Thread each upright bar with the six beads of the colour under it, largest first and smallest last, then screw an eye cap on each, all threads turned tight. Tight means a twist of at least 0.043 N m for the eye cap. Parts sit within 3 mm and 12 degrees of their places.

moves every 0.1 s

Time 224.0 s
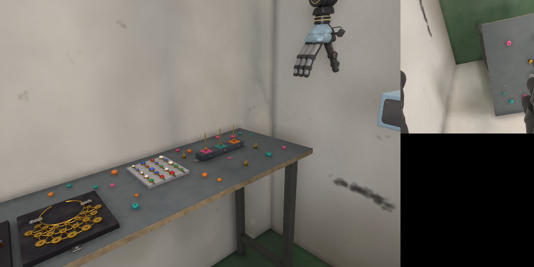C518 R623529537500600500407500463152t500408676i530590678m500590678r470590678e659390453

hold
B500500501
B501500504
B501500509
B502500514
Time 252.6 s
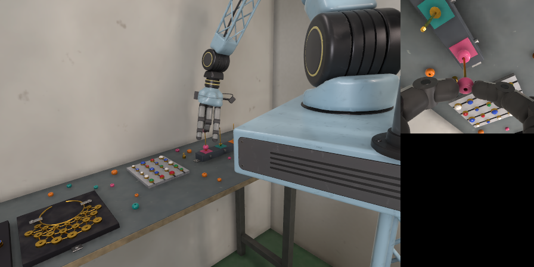C518 R501580513480598492506493400014t500478658i530597676m500516660r470594676e569419475

R500507500
R500512500
R500518500i500500499m500496498r500502499
R500523500t500503499i500504497m500497499r500507497e491513511
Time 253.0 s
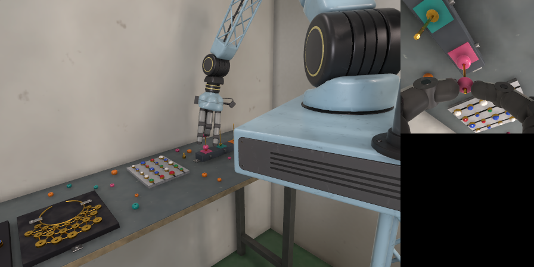C518 R501586513480598492507493400013t500479658i530597675m500515660r470595676e568422478

R500525500i500508495r500511495
R500522500i500510495m500497498r500511494
R501515500i500508496r500508495
R500507500i500506497r500505497
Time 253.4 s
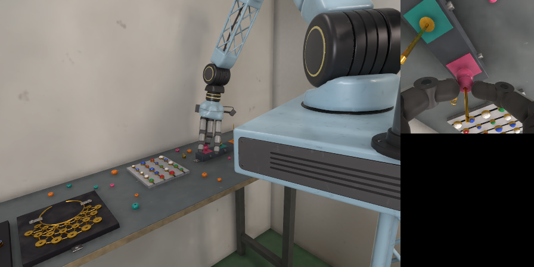C518 R501593513480598492507493400013t500479658i530607670m500515660r470607670e565427482

hold
Rr500502499
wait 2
R500501500t500501499m500498499
R500502500t500501500m500499500
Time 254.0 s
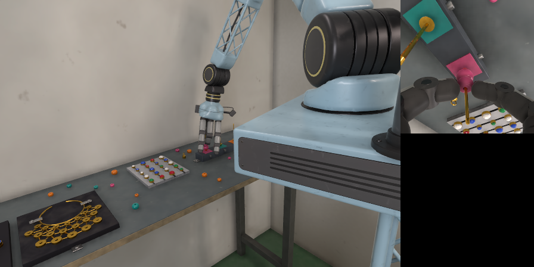C518 R501594513480598492507493400013t500479658i530609669m500515660r470609669e565428482

R500500500t500499500m500501500
R500497500
R500490499t500498500m500502500
R499483500500501500500t500496500i500506496m500506500r500506496
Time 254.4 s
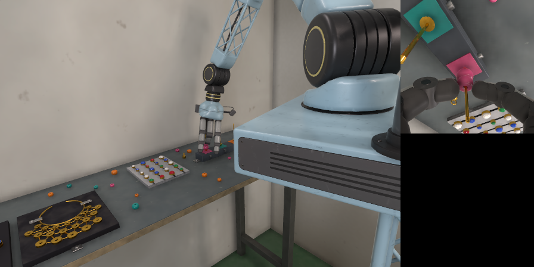C518 R501593513480598492506493400014t500478658i530609669m500516660r470609669e565427482

R494472504500504500500t500493500i500510492m500509500r500511492
R486469510499508500500t500493500i500512491m500509500r500512491
R474484520498517499500t500496500i500509492r500509493
R463506527496525499500i500506495r500506495
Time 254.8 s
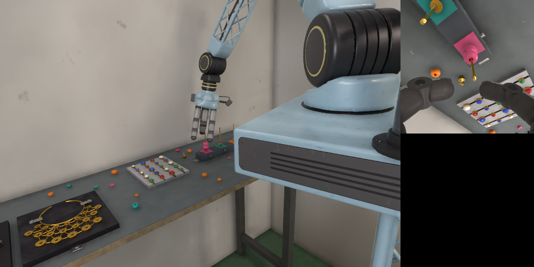C518 R497583515479598493499493400029t500472658i530620661m500524660r470620661e563422477

R456521531495531499500i500503497
R457525531496533500500r500502498
R459526529496534501500e451527510
R462529528497533501500e453529509
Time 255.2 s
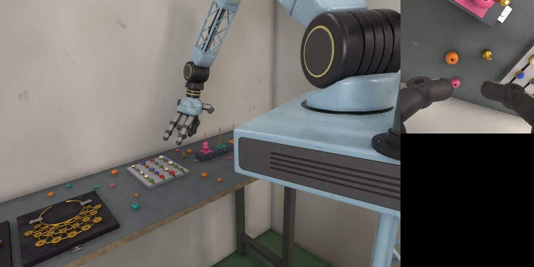C518 R478592528478597496452486413031t500471658i530624657m500526660r470624657e545432482

R468529524497527501500e461528508
R477526517498520501500i500501500e472525508
R487520510499513501500e482518506
R493515505500508500500e490512504
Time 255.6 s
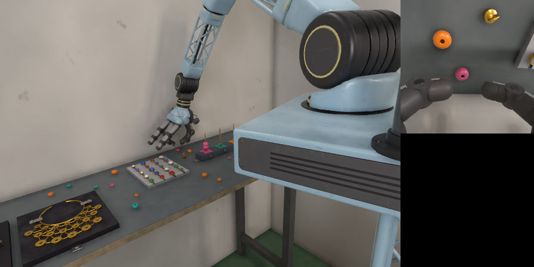C518 R468602535477597499428482432031t500471658i530625657m500526660r470624657e532442485

R497508502501504500500e496506502
R500504500e499502500
R501500500e500500500
Re500499500
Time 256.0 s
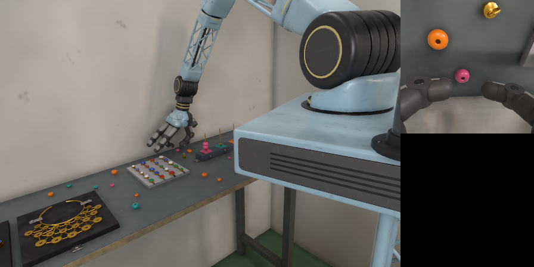C518 R467604536477597501426483435031t500471658i530625657m500526660r470624657e531444485

hold
R501504500t500504500m500496500
R501509501t500505500m500495500
R501512502m500495500
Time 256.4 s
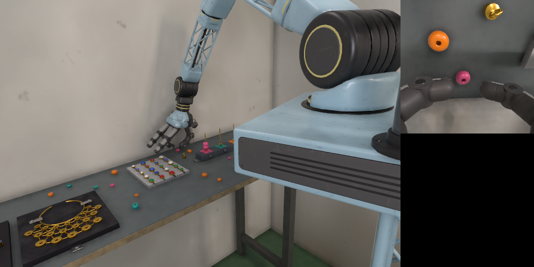C518 R467606536477597501426483435026t500474658i530625657m500524660r470624657e531445486

R500510501t500504500m500495500
R500506500t500503500m500495500
R500503500t500503500m500495500
Rt500504500m500495500
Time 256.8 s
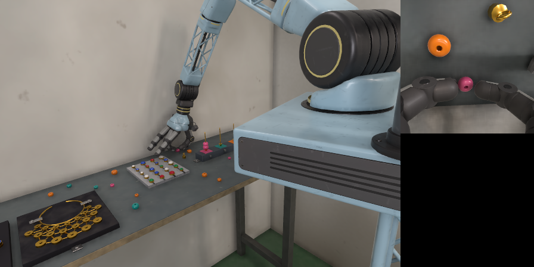C518 R467609536477597501426483435017t500478659i530625657m500518660r470624657e530447487

Rm500495500
Rt500504499m500495500
Rt500500499m500499499
Rt500502498i500497502m500496498r500498502
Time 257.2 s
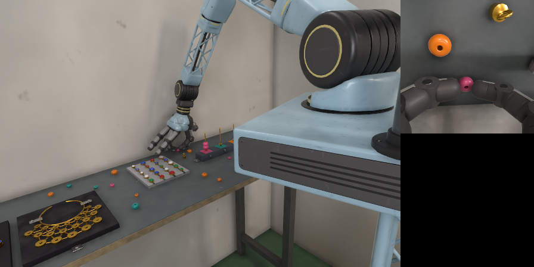C518 R467609536477597501426483435012t500480659i530625657m500515661r470624657e530447487

R500499500t500503497i500493506m500494496r500493506
R501491499500499500500i500493506m500495497
R503482497500497500500t500504498i500492506m500494497r500492506
R513470491500489500500i500492506r500492506
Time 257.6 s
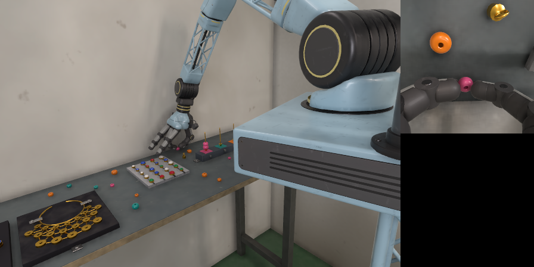C518 R468605536477597500427483434011t500480658i530618663m500514660r470618663e531445486

R523463484500481500500i500492506r500492506
R530460479500475500500i500492505r500492505
R531461476500472500500i500492505r500492505
R532463475499471500500i500492505r500492505e540472488
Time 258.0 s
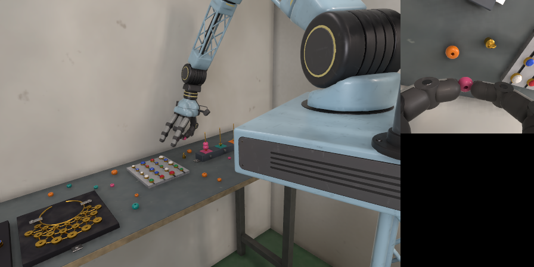C518 R478591529478597494451484415011t500480658i530607670m500514660r470608669e546432483

R533463475499470500500i500492505r500492505
R534465475499470500500i500492504r500492505
R534468475499472499500
R531475477499477499500
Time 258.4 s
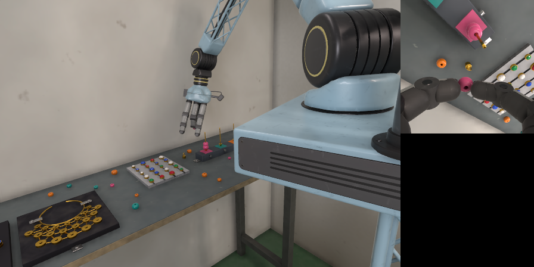C518 R492577519482597486488484402011t500480658i530598675m500514660r470599675e561422477

R525482480499483500500i500496501
R517493486499489500500
R511501491499493500500
R505504496
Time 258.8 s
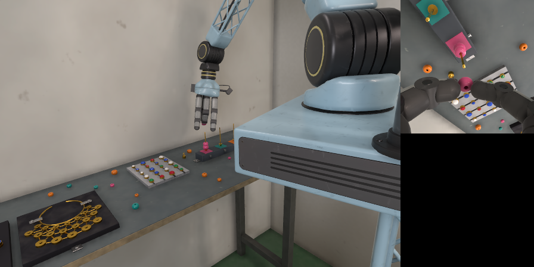C518 R500573513485597483506483402011t500480658i530594676m500514660r470598676e568418475

hold
hold
hold
hold
R500507500
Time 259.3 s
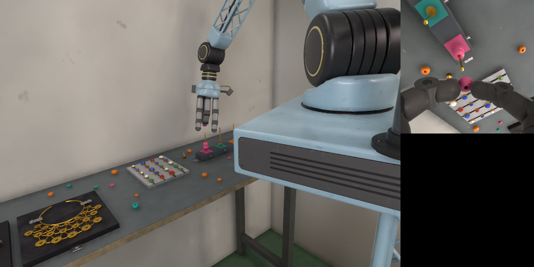C518 R501573513485597482507483402011t500480658i530594676m500514660r470598676e568419475

R500513500
R500516500
R500513500
R499509499
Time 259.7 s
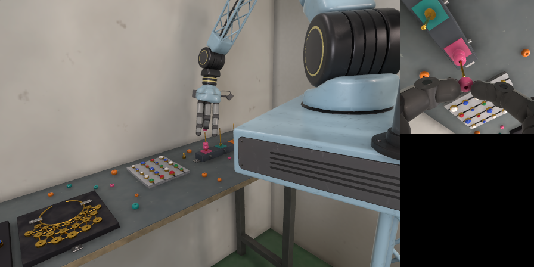C518 R501578513485597482506482402011t500480658i530594676m500514660r470598676e567422478

R499506499
R500505500
R501507500
R500514500
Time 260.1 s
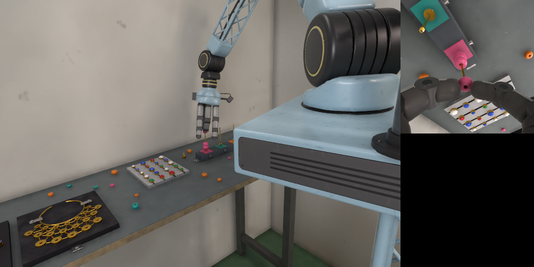C518 R501581513485597482507483402011t500480658i530594676m500514660r470598676e567423479

R500521500
R500523500
R500519500
R500510500
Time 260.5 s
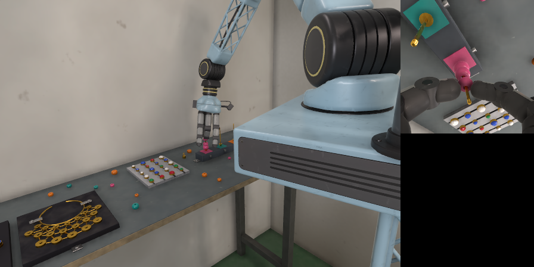C518 R501588513485597482507482402011t500480658i530594676m500514660r470598676e565429483

hold
hold
R500501500t500503499
Rt500501500m500498499
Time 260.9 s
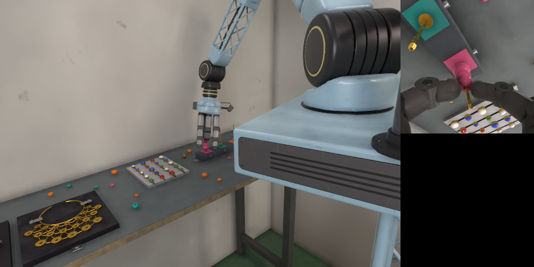C518 R501590513485597482507483402011t500480658i530594676m500514660r470598676e565429483

R500500500t500499500m500501500
R500497500
R500490500t500498500m500502500
R502482500t500497500i500510495m500505500r500509495
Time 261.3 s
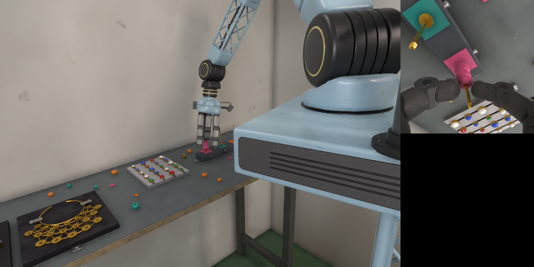C518 R501590513485597482506483402012t500480658i530594676m500515660r470598676e565428483

R508469501501499499500t500494500i500516491m500508500r500515491
R518462501t500493500i500522488m500509500r500519487e510471476
R534470502502500498500t500495500i500516490r500517487e516474477
R547487504502500498500t500498500i500512491r500512490e522483483
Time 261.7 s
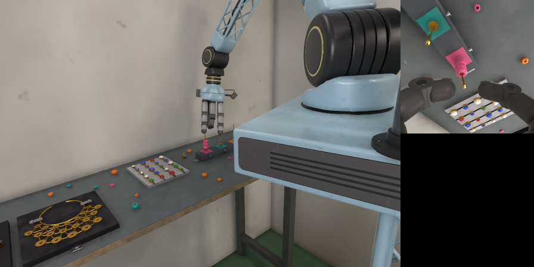C518 R505577514486598483507484402025t500474658i530613666m500523660r470613666e570419475

R555501505502500497500i500508493r500508493e524492490
R556507506502500497500i500507494
R555510504503500497500i500505496r500503498
R555513505504500497500
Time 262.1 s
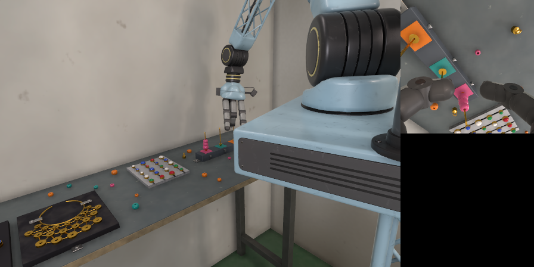C518 R526578516489598487507487401029t500473658i530623658m500525660r470623658e580416472

R554515505504500496500
R553516505503500496500
R553517505503500496500e520506502
R553519504503500496500e525508502
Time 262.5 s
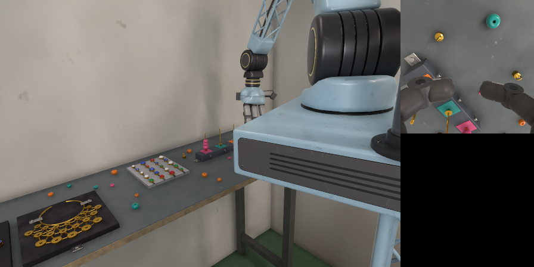C518 R551584520494599492506492400029t500473658i530625657m500525660r470625657e588418472

R552521504504500497500e522509503
R551521504504500497500e520510504
R550523505503500497500e524513505
R549524504503500497500e524516506
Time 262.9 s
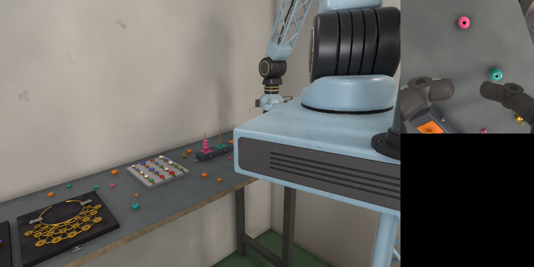C518 R571593522497600497506497400029t500473658i530625657m500525660r470625657e598422474

R541524504503500497500e517515506
R531520503
R519516502501501498500
R512512501
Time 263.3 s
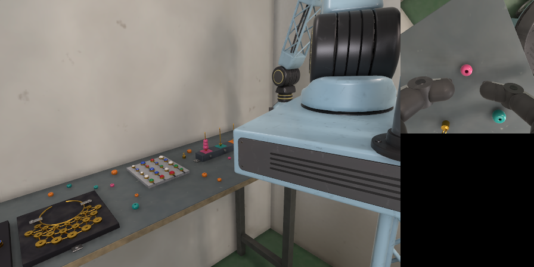C518 R585602524499600499506499400029t500473658i530625657m500525660r470625657e605429477

R504507500501500499500
hold
hold
hold
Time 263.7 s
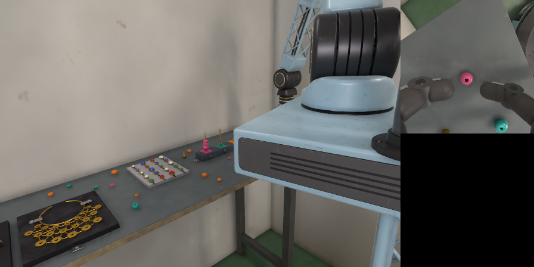C518 R586604524500600500506500400029t500473658i530625657m500525660r470625657e604429478

R499507500t500502500m500498500
R497514499t500505500m500495500
R497516499m500495500
R499510500t500504500m500495500
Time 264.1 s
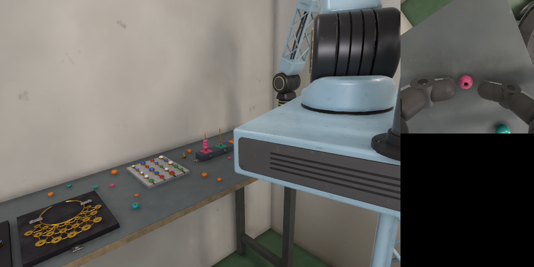C518 R585608524500600500506500400022t500476658i530625657m500521660r470625657e602432481

R500504500t500503500m500495500
Rt500503500m500495500
Rt500503500m500495500
Rt500504500m500495500
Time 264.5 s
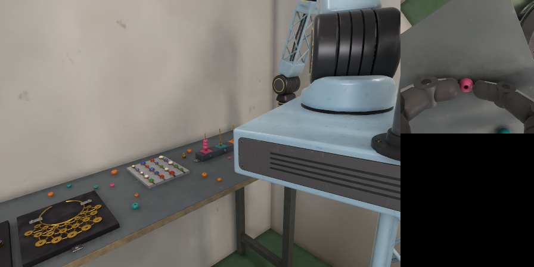C518 R585609524500600500506500400013t500479658i530625657m500516660r470625657e602433482

Rt500504500m500495500
Rt500504500m500495500
Rt500500499i500499501m500498499r500499501
R499496499t500502497i500495504m500495496r500496504
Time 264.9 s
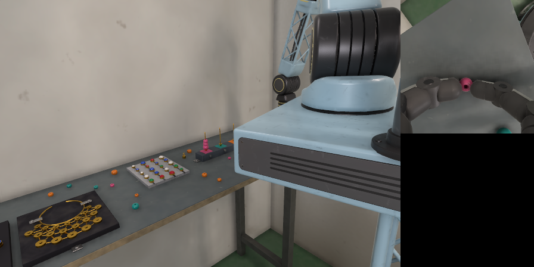C518 R585609524500600500506500400009t500481659i530625657m500514661r470625657e602433481

R497488499i500493506r500493506
R486479499t500504498i500492506m500494497r500492507
R468473497t500505498i500492506r500492507
R453472496i500492506r500493505
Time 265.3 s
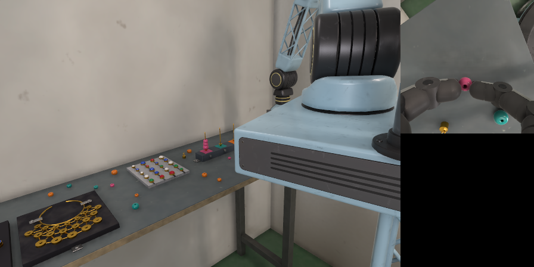C518 R582603524500600500506500400009t500481658i530617663m500513660r470616664e599428478

R448473495i500492505r500494504
R447474495i500492505m500493497r500494504
R447475495i500492505r500493504
R446476495i500492505r500493504
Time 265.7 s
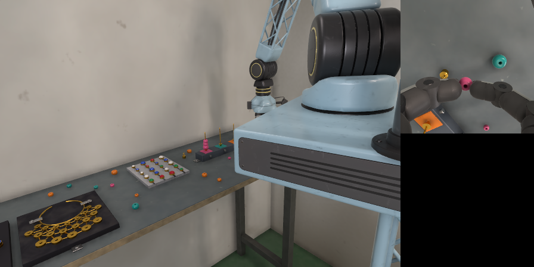C518 R559591521500600501506500400009t500481658i530607670m500513660r470608670e586419474

R446478494i500492504
R446478495i500491504r500494503
R446479495i500493504
R446479495r500495502
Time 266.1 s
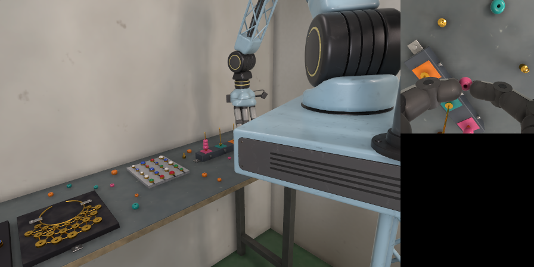C518 R537582518501600500506500400008t500481658i530597675m500513660r470601674e574414470

R445480495r500496502e470491492
R445481495r500496502
R444482495
R448486495
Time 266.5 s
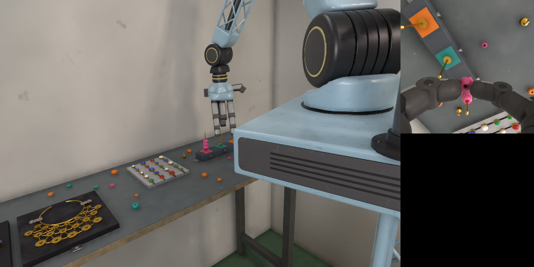C518 R515575515501600500506500400008t500481658i530595676m500513660r470596676e562411467

R457490496
R468496497
R480502498
R489505499
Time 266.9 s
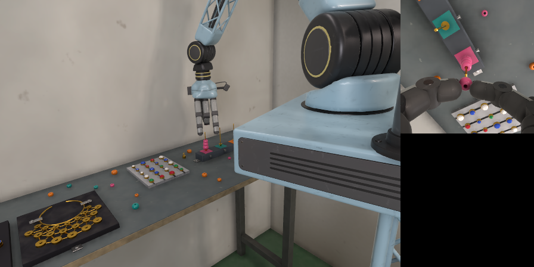C518 R502572513501600500506500400008t500481658i530595676m500513660r470596676e554411466

hold
hold
hold
hold
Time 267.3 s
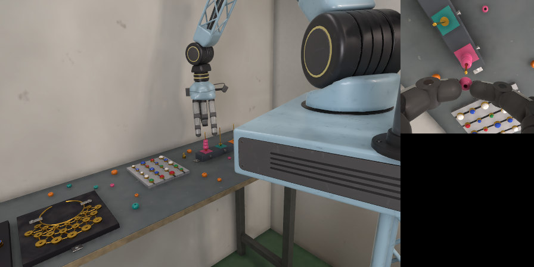C518 R500573513500600500506500400008t500481658i530595676m500513660r470596676e554412467

R500507500500500502500
R500514500500500504500
R500516500
R500512500
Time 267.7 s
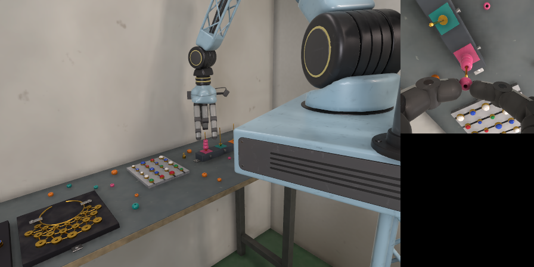C518 R500578513497600500506500400008t500481658i530595676m500513660r470596676e555414469

R499508499
R500507499
R500506500
R500507500
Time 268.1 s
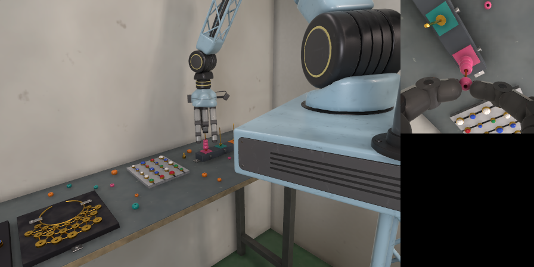C518 R500581513497600500506500400008t500481658i530595676m500513660r470596676e553416471

R500514500
R500521500
R500518500
hold
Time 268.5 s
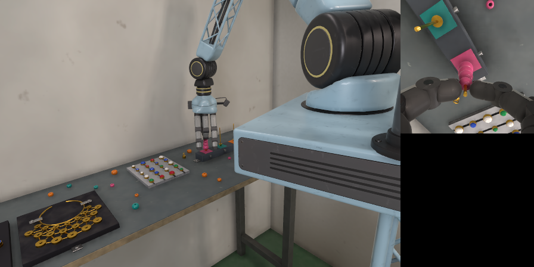C518 R500587513497600500506500400008t500481658i530595676m500513660r470596676e551420474

hold
hold
hold
R500501500t500502499m500496498
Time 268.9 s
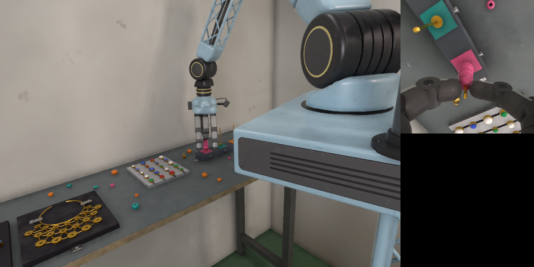C518 R500587513497600500506500400008t500481658i530595676m500513661r470596676e551420474

Rt500499500m500499500
R500500500m500501500
R500497500t500499500
R500490500t500498500i500502499m500502500r500502499
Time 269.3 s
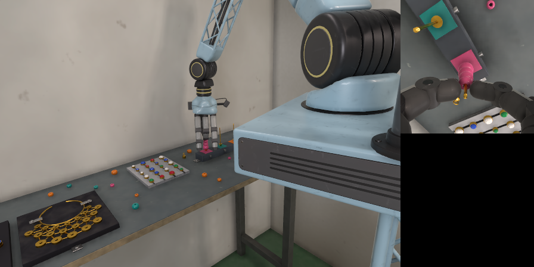C518 R500588513497600500506500400009t500481658i530595676m500513661r470596676e551420474

R497484498t500496500i500515491m500506500r500515492
R482485490499496500500t500493500i500518489m500509500r500522487
R465490481499492500500t500493500i500519488m500509500r500522486
R452499475500489499500t500496500i500517488r500512491
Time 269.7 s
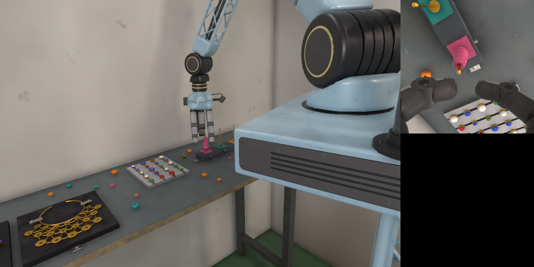C518 R496582510497600499509500400020t500476658i530609669m500520661r470612667e550417471

R449504473501488499500i500512491r500507494
R449508471500486500500i500508494r500505496
R450509472500485500500i500504497r500508493
R450510473500484500500r500505496
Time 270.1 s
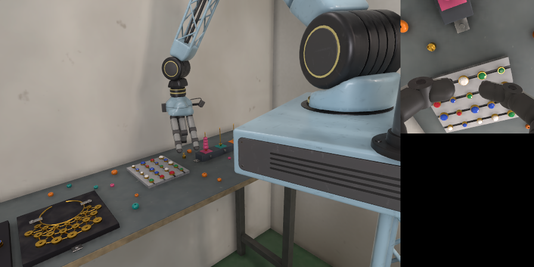C518 R477584499498600499527500404027t500473658i530624658m500524661r470620661e536420470

R448511472500484500500r500503497
R449511472500484500500e462515496
R450512472500484499500e461515495
R450512473501484500500e463517495
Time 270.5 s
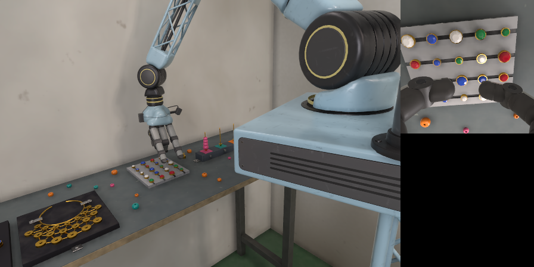C518 R454589485499600499550499413027t500473658i530624657m500524661r470624657e521426468

R450513473501485500500
R451514473501485500500
R450514473500485500500i500500499
R451516473500486500500
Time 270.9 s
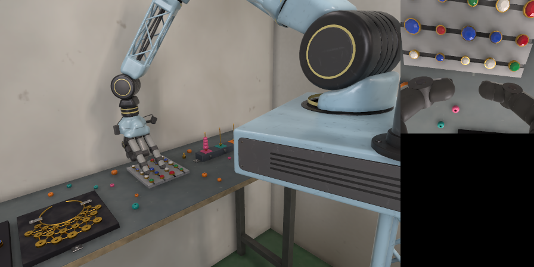C518 R435595474500600499568499426027t500473658i530624658m500524661r470625657e507435466

R453517475501487500500i500501499
R459517478501489501500
R468516483501492501500
R481514490500495501500
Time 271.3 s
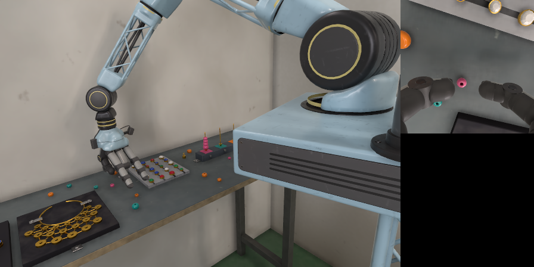C518 R420601465500600500577500437027t500473658i530625656m500524661r470625657e495445463

R489511494500497501500
R495506497
hold
R500500500500500500500
